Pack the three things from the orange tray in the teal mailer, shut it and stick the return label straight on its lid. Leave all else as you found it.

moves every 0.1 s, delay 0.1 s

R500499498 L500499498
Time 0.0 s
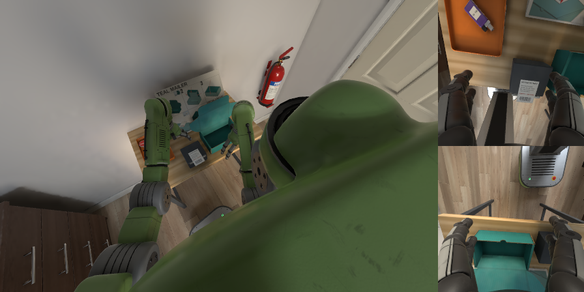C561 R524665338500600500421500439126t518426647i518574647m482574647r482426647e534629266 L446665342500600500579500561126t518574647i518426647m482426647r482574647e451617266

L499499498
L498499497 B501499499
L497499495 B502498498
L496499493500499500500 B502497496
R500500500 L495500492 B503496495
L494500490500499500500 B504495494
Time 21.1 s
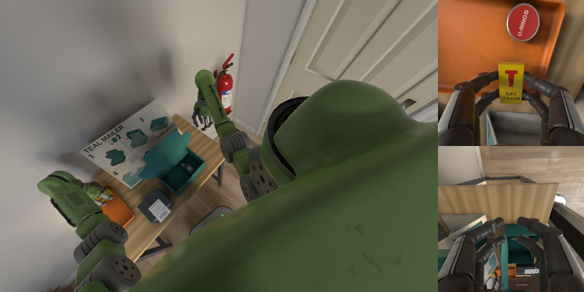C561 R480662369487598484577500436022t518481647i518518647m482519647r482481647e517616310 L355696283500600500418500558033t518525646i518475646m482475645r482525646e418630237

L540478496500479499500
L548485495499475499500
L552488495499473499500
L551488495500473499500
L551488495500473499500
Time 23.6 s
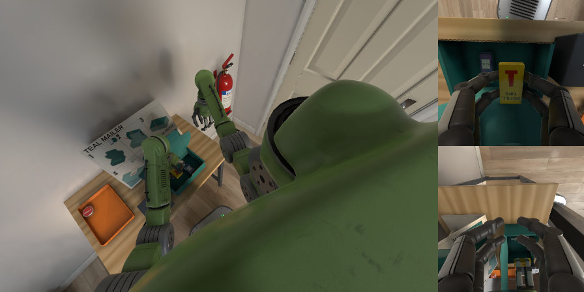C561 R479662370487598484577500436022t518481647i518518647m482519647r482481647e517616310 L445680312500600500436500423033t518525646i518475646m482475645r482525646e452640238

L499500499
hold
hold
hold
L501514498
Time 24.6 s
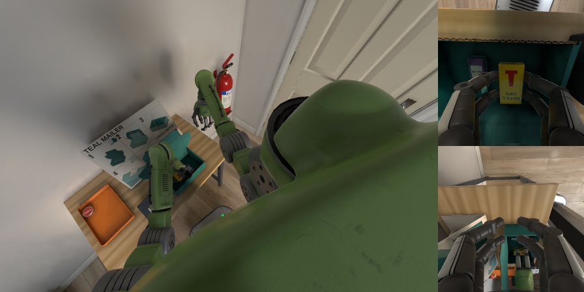C561 R479662369487598484577500436022t518481647i518518647m482519647r482481647e517616310 L445695311500600499436499423033t518525646i518475646m482475645r482525646e453642235

L500514499
L500513499t500488496i500518494m500517495r500483495
L500509498t500496499i500506499m500506499r500494499
Lt500501500i500499500m500499500r500501500
Lt500501500i500499500m500499500r500501500
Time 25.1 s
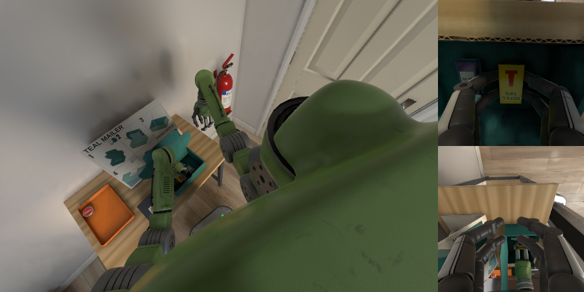C561 R479662370487598484577500436022t518481647i518518647m482519647r482481647e517616310 L445702311500600500436500423035t518526646i518474646m482475646r482526646e453643234

L500499499t500501500i500499500m500499500r500501500
Lt500502500i500499500m500498500r500502500
Lt500505500i500495500m500496500r500504500
Lt500505500i500495500m500495500r500505500
hold
hold
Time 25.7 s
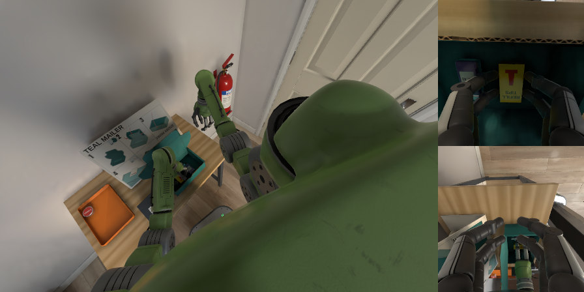C561 R479662370487598484577500436022t518481647i518518647m482519647r482481647e517616310 L445702311500600500436500423046t518531646i518469647m482470646r482530646e453643234

hold
hold
L500477499
L499455498
L496445494
L492451485
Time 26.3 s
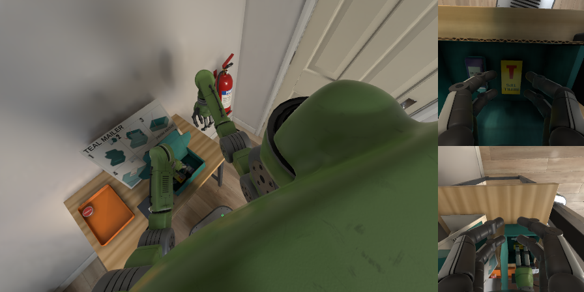C561 R479662369487598484577500436022t518481647i518518647m482519647r482481647e517616310 L445693311500600501436500423049t518532646i518468646m482468646r482533646e453642234

L483466472
L474484461499501499500
L465496457499505500500
L460499460499510500500
L455500466499517501500
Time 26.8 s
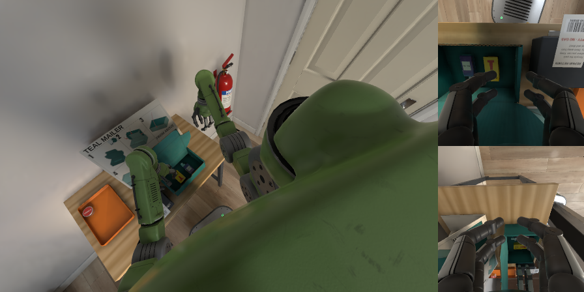C561 R479662370487598484577500436022t518481647i518518647m482519647r482481647e517616310 L435678297501600501434501425049t518532646i518468646m482468646r482533646e451642225

L451501472499523501500
L448501475499526501500
L448500477499526501500t500499500i500501500m500501500r500498500
L447500478500526501500t500497500i500506499m500505500r500495500
L446501480500526501500t500499500i500501500m500501500r500499500
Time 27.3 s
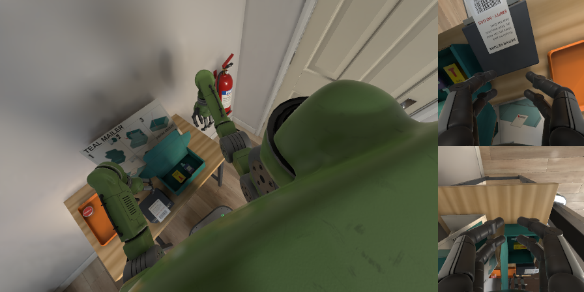C561 R479662370487598484577500436022t518481647i518518647m482519647r482481647e517616310 L410679283501600500411501455049t518532646i518468646m482468646r482532646e448640220

L446501483500526501500t500496499i500506499m500506499r500495499
L445501486500526501500t500500501i500498500m500499500r500501500
L444501487500526502500t500501501
L444501487500526502500i500497501m500497501
L445501487500526501500
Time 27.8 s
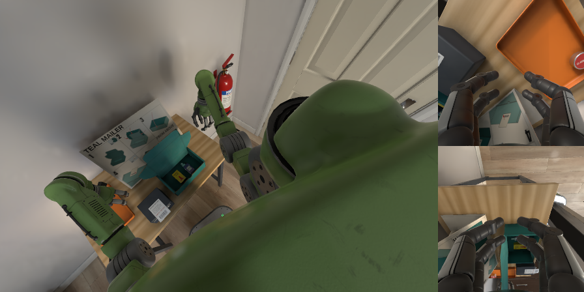C561 R479662370487598484577500436022t518481647i518518647m482519647r482481647e517616310 L382680275501600501400501500044t518530647i518470646m482471646r482529646e437636225

L445500487500526501500
L445500487500526502500
L445501487500526502500
L445501487501526501500
L449500488501524501500
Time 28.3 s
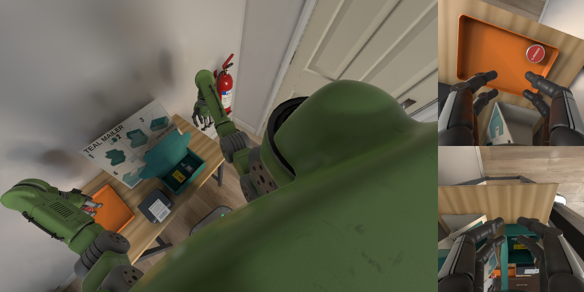C561 R480662370487598484577500436022t518481647i518518647m482519647r482481647e517616310 L354681269501600500411501545046t518531647i518469647m482469647r482530646e419629231

L467499492501515502500
L488499496500506502500
hold
hold
hold
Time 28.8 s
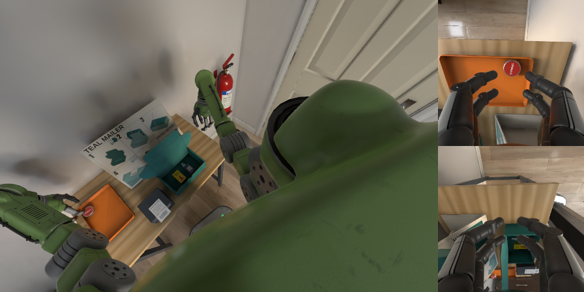C561 R480662369487598484577500436022t518481647i518518647m482519647r482481647e518616310 L340681266501600500423501564046t518531647i518469647m482469647r482530646e409623232

hold
hold
L500499500
L501499500
hold
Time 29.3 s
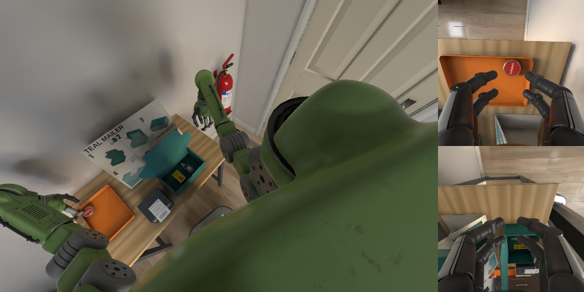C561 R480662370487598484577500436022t518481647i518518647m482519647r482481647e517616310 L340681266500600500423500564046t518531647i518469647m482469647r482530646e409623232

hold
hold
L500514499
L499529499
L499534498
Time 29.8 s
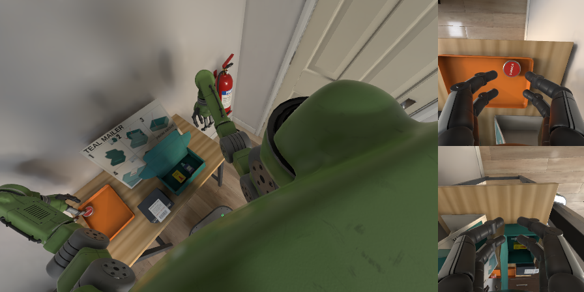C561 R480662370487598484577500436022t518481647i518518647m482519647r482481647e517616310 L339683266500600500423500564046t518531647i518469647m482469647r482530646e409624232

L500530499
L500524499
L501519499t500496500i500503500m500503500r500498501
L501515499t500491500i500509500m500508500r500493501
L502514499t500498500i500503500m500503500r500498500
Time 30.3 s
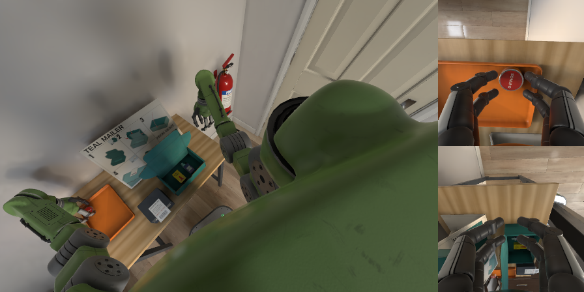C561 R480662369487598484577500436022t518481647i518518647m482519647r482481647e517616310 L339699266501600500423501564042t518529647i518470647m482470647r482530647e408625233

L501508499t500492497i500512497m500511497r500489497
L501503499t500486495i500521493m500521493r500479493
Lt500481494i500526491m500526491r500474491
Li500522492m500523492r500477492
hold
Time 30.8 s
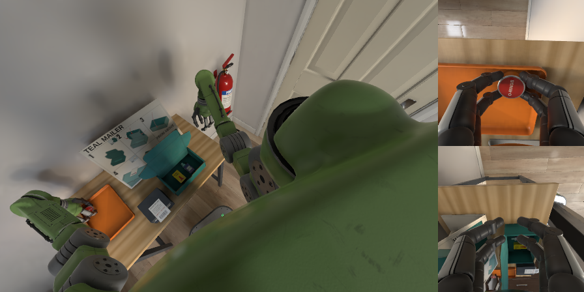C561 R480662369487598484577500436022t518481647i518518647m482519647r482481647e517616310 L339702266500600500423500564024t519521645i518480645m482479645r482521645e408626233

hold
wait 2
L501484500
L501469500
L501460500
L502460499
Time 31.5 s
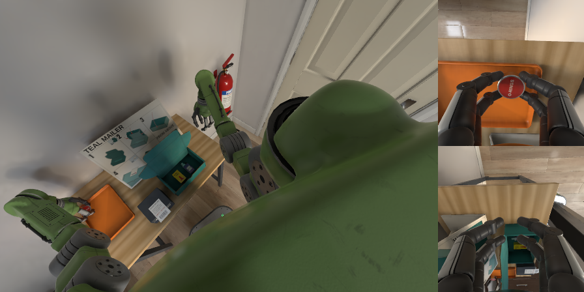C561 R480662369487598484577499436022t518481647i518518647m482519647r482481647e518616310 L339696266500600500423500564024t519520646i518480645m482479645r482521645e409626232

L501460499
L501464499
L500476500
hold
hold
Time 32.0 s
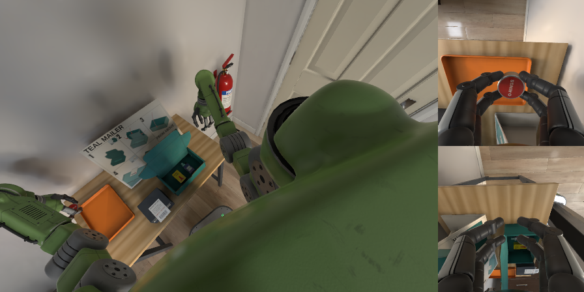C561 R480662370487598484577500436022t518481647i518518647m482519647r482481647e517616310 L339678266500600500423499564024t519520646i518480645m482479645r482521645e408623232

hold
hold
B496493505
B489481515
B482468526
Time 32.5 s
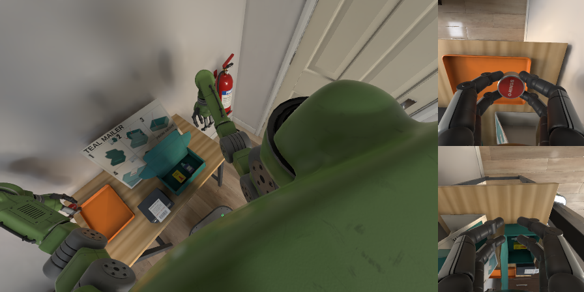C561 R480662370487598484577499436022t518481647i518518647m482519647r482481647e518616310 L339678266501600500423500564024t519520646i518480645m482479645r482521645e409622232

B477457534
B473450538
R506500500500500501500 B471446541
R502500500 B471448541
R497500500 B474452538
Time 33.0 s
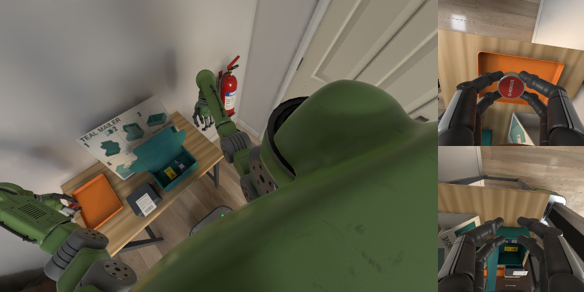C561 R480662370486598484577500436022t518481647i518519647m482519647r482481647e517616310 L339677267500600500423500564024t519520646i518480645m482479645r482521645e408623233

B479461531
B485473522
B492486511
hold
hold
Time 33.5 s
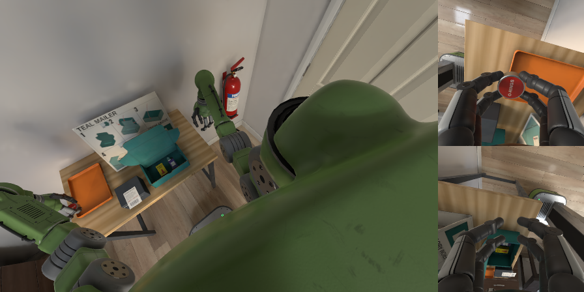C561 R478662369486598484577500436022t518481647i518519647m482519647r482481647e515616309 L337677266500600500423500564024t519520646i518480645m482479645r482521645e405622232

L499501498
hold
Li501520492m501521492r501478492
Li501520492m501521492r501478492
Li501520492m501521492r501478492
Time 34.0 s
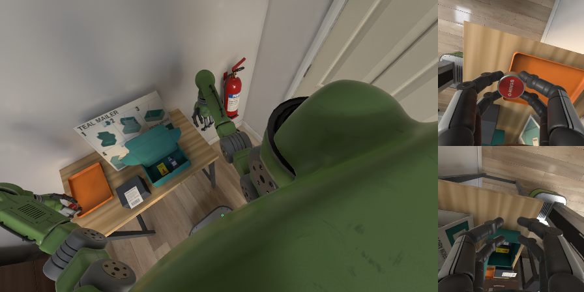C561 R480662369487598484577500436022t518481647i518519647m482519647r482481647e518616310 L339678266500600500423500564024t519520646i518480645m482479645r482521645e409622232

Li501520492m501521492r501478492
Li501520492m501521492r501478492
Li502520492m502521492r502478492
L506499502500497500500i502520492m502521492r502478492
L523499512500487500500i502520492m502521492r502478492
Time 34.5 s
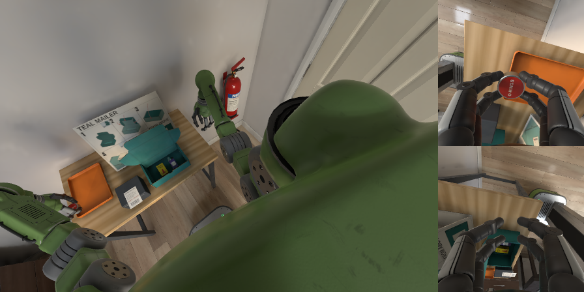C561 R480662369487598484577500436022t518481647i518519647m482519647r482481647e518616310 L339678266500600500423500564024t519520646i518480645m482479645r482521645e408622232

L540499522500478500500i502520492m502521492r502478492
L547499527500474500500i502520492m502521492r502478492
L547499527500474500500i502520493m502521492r502478492
L546500526500474500500i502520493m502521492r502478492
L546501526500473499500i502520492m502521492r502478492
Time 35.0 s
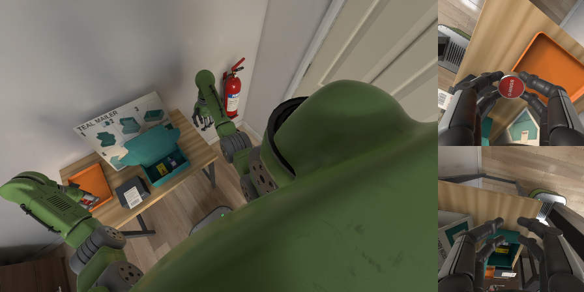C561 R480662369487598484577500436022t518481647i518519647m482519647r482481647e517616310 L356678276500600500406500533024t519520646i518480645m482479645r482521645e420629234

L546501526500473499500i502520492m502521492r502479492
L545501526500474499500t498486494i502520492m502521492r502479492
L545500527500474499500i502520492m502521492r502479492
L546500527500474499500i502520492m502521492r502479492
L545499528501474499500i502520492m502521492r502479492
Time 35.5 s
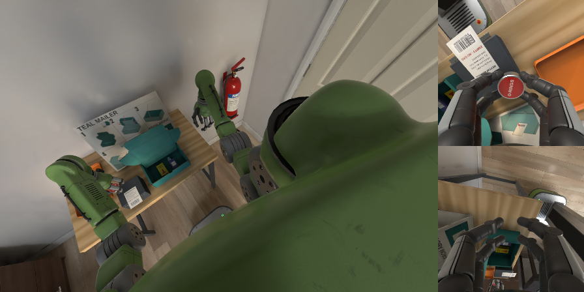C561 R480662369487598484577500436022t518481647i518519647m482519647r482481647e517616310 L380679291500600500401499485024t519521646i518480645m482479645r482521645e432633235

L543499528501473500500i502520492m502521492r502479492
L542498530501473500500i502520492m502521492r502479492
L541499531500477499500i502520492m502521492r502479492
L540501533500486499500i502520492m502521492r502479492
L539501534i502520492m502521492r502479492
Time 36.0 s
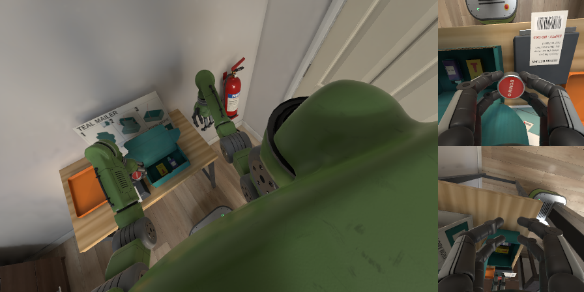C561 R479662369487598484577500436022t518481647i518519647m482519647r482481647e517616310 L402678306499600500418499443025t519521645i518480645m482479645r482521645e439635241

L538502534i502520492m502521492r502479492
L534502531501500499500i502520492m502521492r502479492
L520501517i502520492m502521492r502479492
Li502520492m502521492r502479492
Li502520492m502521492r502479492
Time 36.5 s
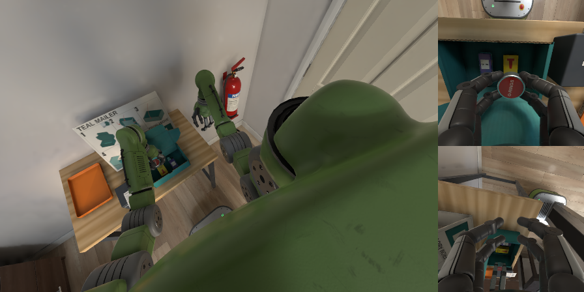C561 R479662369487598484577500436022t518481647i518519647m482519647r482481647e517616309 L420680322500600499421499439025t519521645i518480645m482479645r482521645e442633250

Li502520493m502521492r502479492
Li502520493m502521492r502479492
Li502520492m502521492r502479492
L499499499i502520492m502521492r502479492
Li502520492m502521492r502479492
